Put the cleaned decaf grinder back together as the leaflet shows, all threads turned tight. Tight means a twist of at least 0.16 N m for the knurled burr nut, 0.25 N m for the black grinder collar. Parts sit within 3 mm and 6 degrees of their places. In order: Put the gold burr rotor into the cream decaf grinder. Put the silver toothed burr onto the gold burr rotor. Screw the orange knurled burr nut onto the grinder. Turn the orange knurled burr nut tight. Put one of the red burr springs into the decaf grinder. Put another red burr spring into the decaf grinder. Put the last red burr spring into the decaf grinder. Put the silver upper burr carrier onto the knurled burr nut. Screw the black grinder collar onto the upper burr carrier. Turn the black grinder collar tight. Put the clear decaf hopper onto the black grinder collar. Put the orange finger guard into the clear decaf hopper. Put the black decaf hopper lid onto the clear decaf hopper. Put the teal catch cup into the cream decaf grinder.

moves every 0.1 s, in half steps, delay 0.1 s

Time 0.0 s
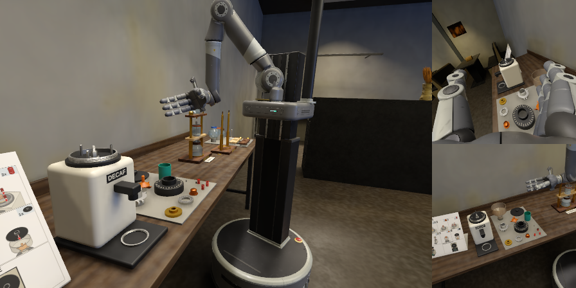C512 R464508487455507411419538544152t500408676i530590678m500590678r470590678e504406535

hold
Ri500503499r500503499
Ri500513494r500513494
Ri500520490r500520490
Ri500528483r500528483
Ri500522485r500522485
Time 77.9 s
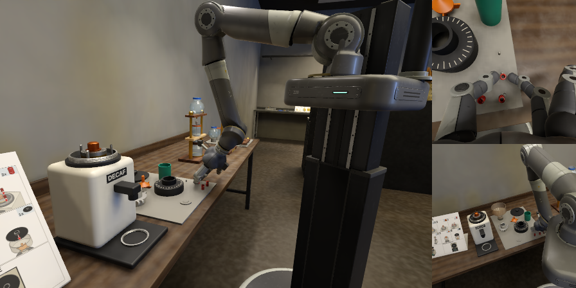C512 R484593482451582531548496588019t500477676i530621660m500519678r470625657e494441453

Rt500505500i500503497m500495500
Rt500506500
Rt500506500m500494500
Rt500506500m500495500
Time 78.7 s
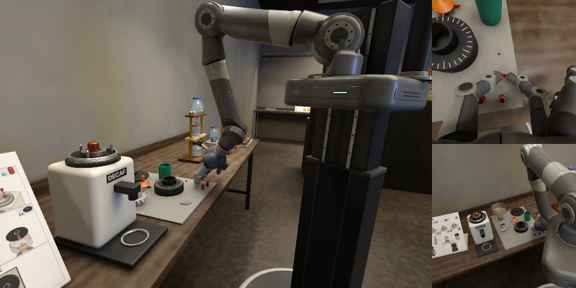C512 R484593482451582531548496588008t500483676i530622659m500515678r470622659e495441453

Rt500512495i500492506m500481492r500492506
Ri500492506r500492506
Ri500492505r500492505
Ri500492505r500492505
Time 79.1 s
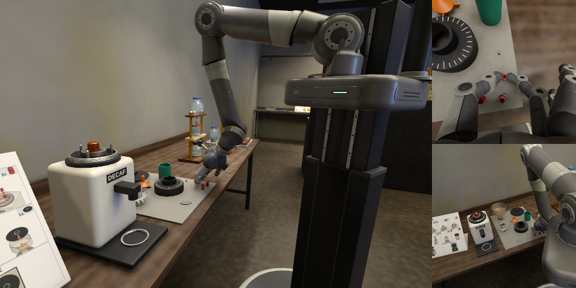C512 R484593482451582531548496588008t500484675i530612667m500514678r470613667e494441453

R498496498i500492505r500492505
R491476489500498500500i500492505r500492505
R482454476i500492505r500492505
R467442457500496500500i500493504r500495503e502436448
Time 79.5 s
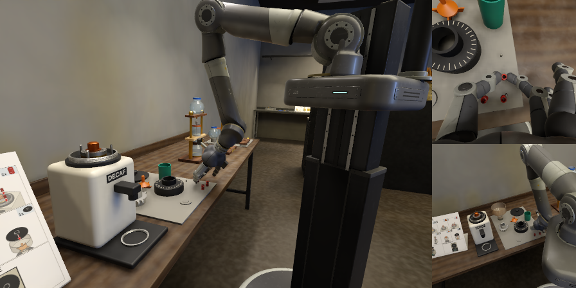C512 R483589480451582530547496588008t500484675i530602673m500514678r470603673e495438452

R453438442500494500500e504432432
R447438435500492500500e508430428
R447438433500492500500e514430431
R449438436500492500500
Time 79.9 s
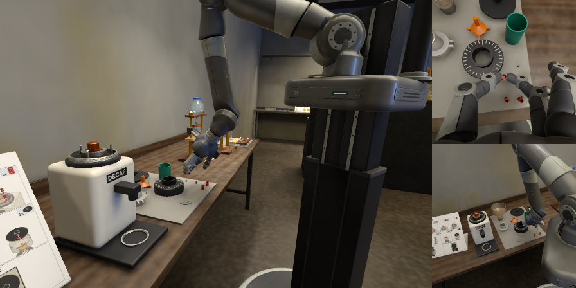C512 R473576468449582528543496590008t500484675i530597676m500514678r470599675e496424439

R447438435500492500500
R447440433500492500500
R447440433500494500500
R445440433500494500500
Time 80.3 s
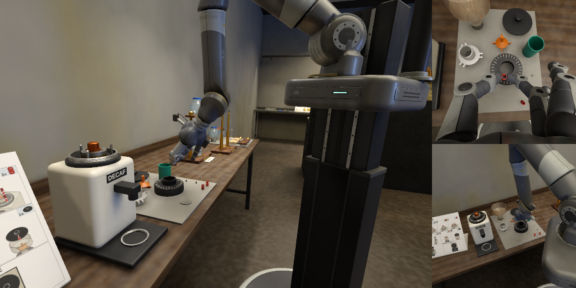C512 R461562453448582525538496593008t500484675i530597676m500514678r470599675e501409425

R445440433500492500500
R445442433500492500500
R445442433500492500500
R445444433500492500500
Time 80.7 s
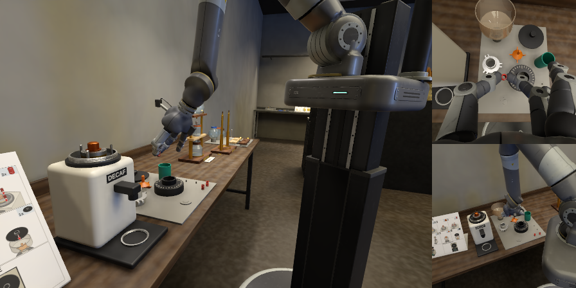C512 R449549438446582522533496594008t500484675i530597676m500514678r470599675e509398412

R443444433500492500500
R444446431500492500500
R446446431500494500500
R444448429500494500500
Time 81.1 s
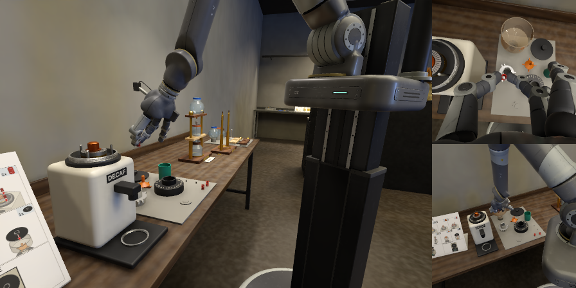C512 R437537423445582519527496596008t500484675i530597676m500514678r470599675e517392401

R442452429502492500500
R442456429502492500500
R440460425500492500500
R438470425500494502500
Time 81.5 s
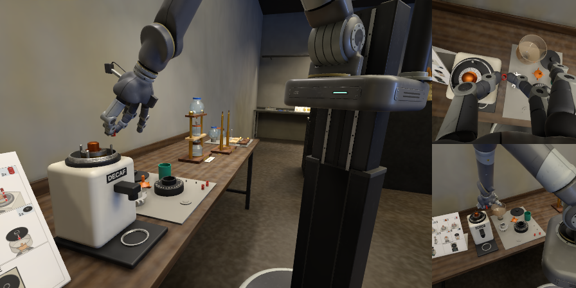C512 R424526407445582516521495598008t500484675i530597676m500514678r470599675e523393386

R440484427500496502500
R455514442
R471536463
R487530487
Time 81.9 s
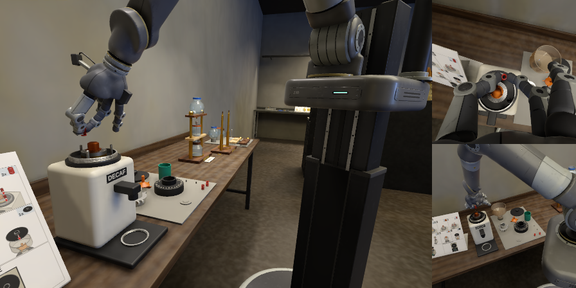C512 R413526393444582515519496598008t500484675i530597676m500514678r470599675e523400372

hold
hold
hold
hold
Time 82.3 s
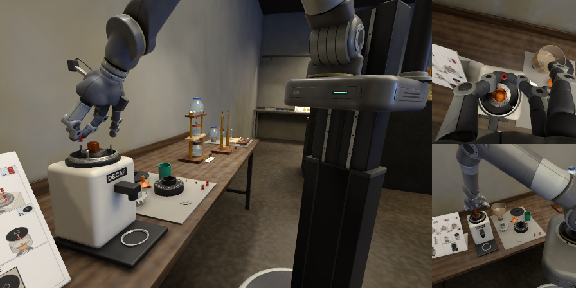C512 R412528392444581514519496598008t500484675i530597676m500514678r470599675e521404371

R500502500
hold
hold
R502510498502500500500
R502518498
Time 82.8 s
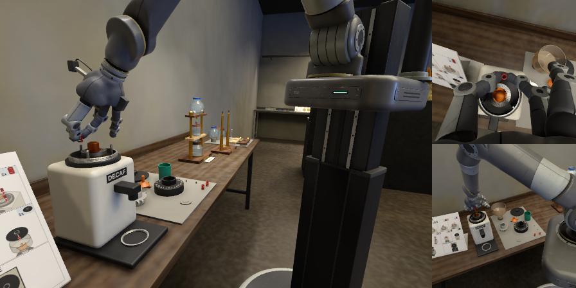C512 R412529392444581514519496598008t500484675i530597676m500514678r470599675e521404371

R500524498
R500526500
R500524500
R500516500
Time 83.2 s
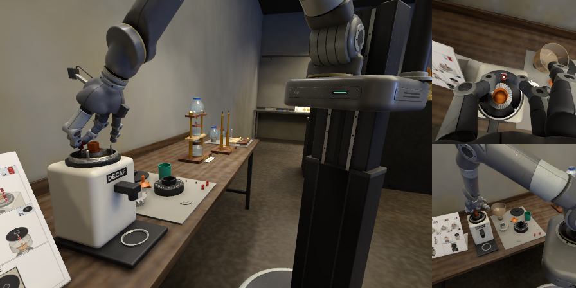C512 R412534391444581515519495598008t500484675i530597676m500514678r470599675e519407370

R500508500
hold
hold
Rt500509497m500485494
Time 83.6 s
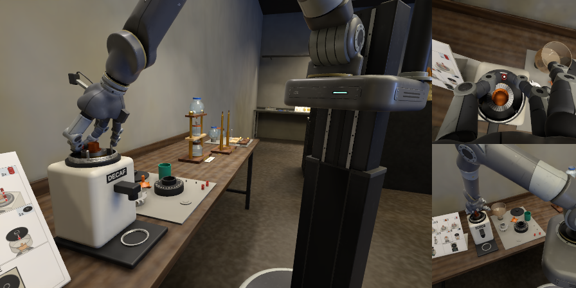C512 R412536391444581515519495598008t500484675i530597676m500514678r470599675e518408370

Rt500503499m500495498
Rt500499500m500501500
Rt500498500m500502500
Rt500497500m500503500
Rt500496500m500503500
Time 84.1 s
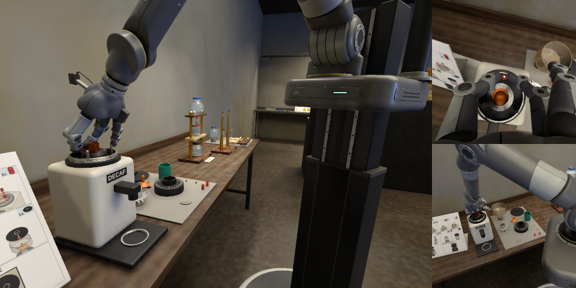C512 R412536391444581515519495598011t500482676i530597676m500517678r470599675e518408370

Rm500503500
Rt500497500i500512493r500511493
Rt500498500i500520488m500502500r500518488
Ri500520487r500519487
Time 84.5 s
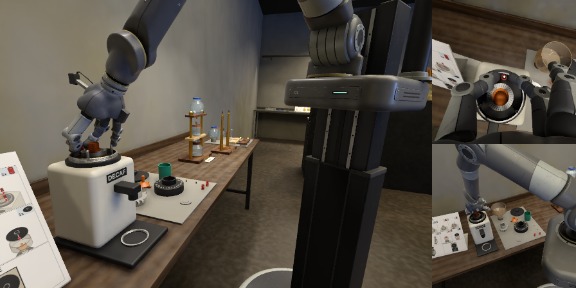C512 R412536391444581515519495598018t500479676i530599675m500520678r470601674e518408370

R500494500t500499500i500514490r500515489
R502470502500498500500r500509493
R506442504500496500500i500505496r500505495
R522430524500492500500i500505496r500503497
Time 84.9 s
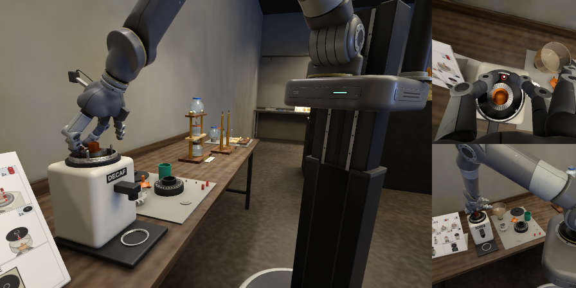C512 R412533391444581515518495598020t500477676i530619662m500521678r470621660e519406371

R544438544500488500500i500504496
R557468561500486500500
R565498568500486498500i500504496
R565518564500486498500e499462608
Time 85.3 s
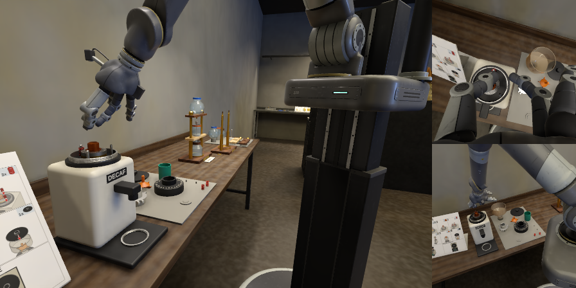C512 R421521400442581510510495599021t500477676i530621660m500521678r470624657e525391385

R561526559498486500500e496476594
R561534557498486500500
R563538560498486498500
R563540562498486498500i500505496
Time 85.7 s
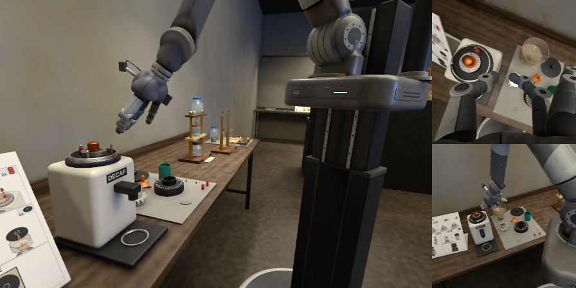C512 R435527413442581504500495600021t500477676i530621660m500521678r470624657e524385406

R565546564500486500500
R565550564500486500500i500503497
R565552562498484498500
R565554564498484498500e481530581
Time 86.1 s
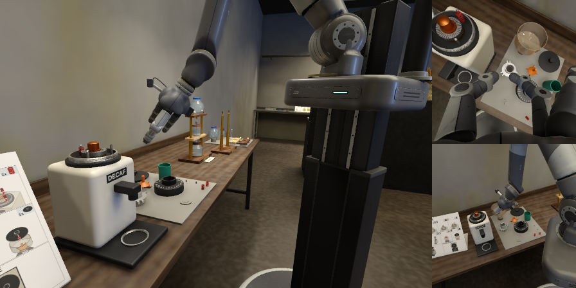C512 R449537427442581498489494599021t500477676i530625656m500521678r470624657e521387425

R565556564498486500500
R563556560500486500500
R563558562500486500500
R563558564500486498500
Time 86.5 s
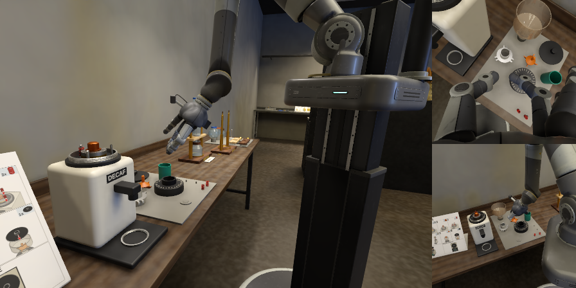C512 R463549440443581491477495597021t500477676i530625656m500521678r470624657e517395443

R563560562498484498500
R561560559498484500500e494558576
R559562559500486500500e494562570
R559564559500488498500e498564568
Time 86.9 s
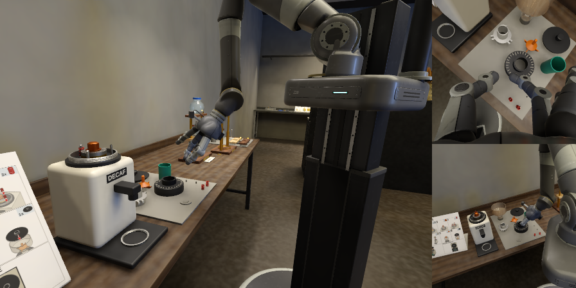C512 R477562453444581483466496594021t500477676i530625656m500521678r470624657e515407461

R559564559500488498500
R554562553500492500500
R541556540
R528542524
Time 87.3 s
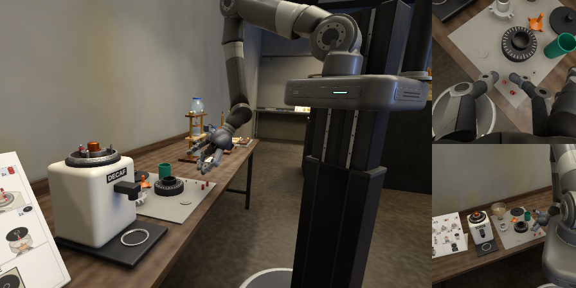C512 R489576466446582478458496590021t500477676i530625656m500521678r470624657e516421475

R513520511
hold
hold
hold
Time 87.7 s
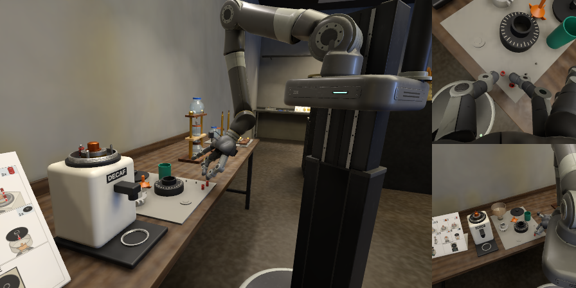C512 R493582469446582478458496591021t500477676i530625656m500521678r470624657e516427480

hold
hold
R490516495
R483534491
R485542493
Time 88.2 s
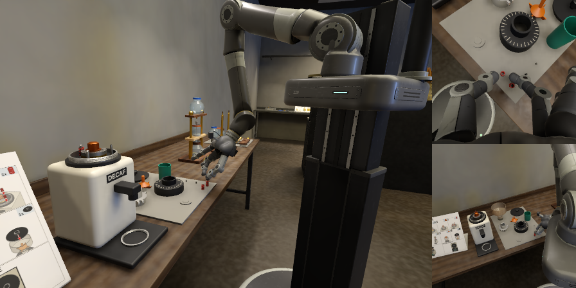C512 R492583469446582479458496591021t500477676i530625656m500521678r470624657e516428480

R490538497
R496530498
R500522498
R500512500
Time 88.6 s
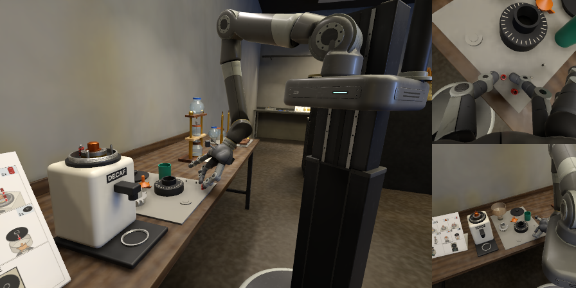C512 R490591467447582479458496591021t500477676i530625656m500521678r470624657e513437481

R500504500e493504493
Re493500491
hold
Rt500504500m500496500
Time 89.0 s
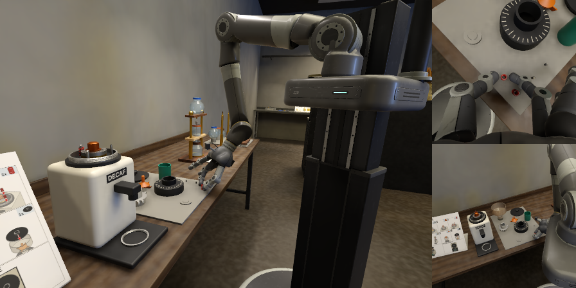C512 R490593467446582479458496591021t500477676i530625656m500521678r470624657e512439480

Rt500505500m500495500
Rt500505500m500495500
Rt500505500m500495500
Rt500505500m500495500
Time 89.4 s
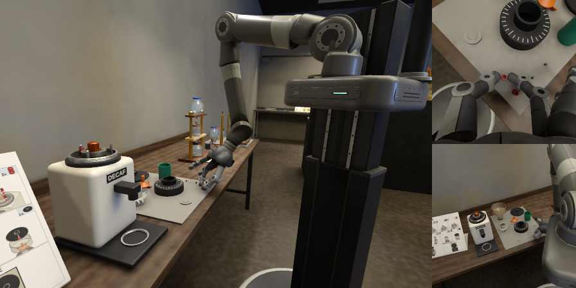C512 R490593467446582479458496591013t500481676i530625656m500517678r470624657e512438480

Rt500502499i500499501m500496498
Rt500506497i500494505m500489495r500496504
Rt500510495i500493506m500482491r500493506
R500500500500498500500t500512495i500493506m500481492r500493506
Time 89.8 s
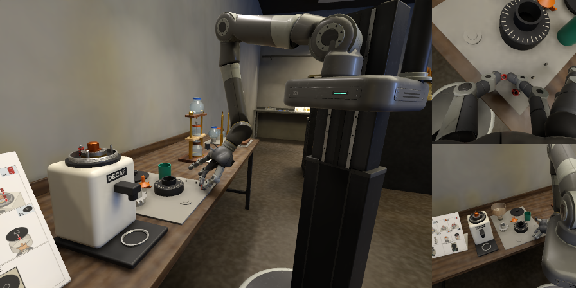C512 R490593467446582479458496591009t500483676i530624658m500515678r470624657e512438480

Ri500492506r500492506
Ri500492506r500492506
Ri500492506r500492506
Ri500492505r500492505
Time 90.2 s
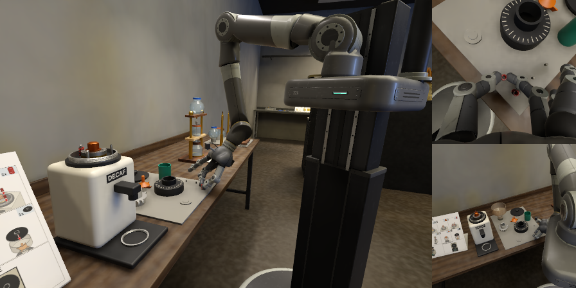C512 R490593467447582478457496590008t500484675i530614665m500514678r470614665e512438480

R498496498i500492505r500492505
R491478489i500492505r500492505
R482456478500498500500i500492505r500492505
R465442459500496500500
